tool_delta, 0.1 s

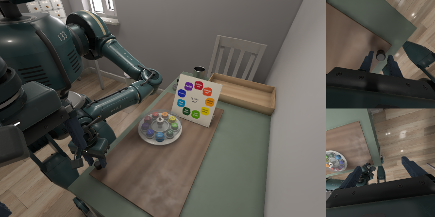R -175 228 127, 0 100 0, -49 0 -87, 110. L -235 527 321, 0 100 0, -99 0 17, 39. Base. Camera 566, 0 64 76, 100 0 0

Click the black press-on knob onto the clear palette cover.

L500500510 B500500500
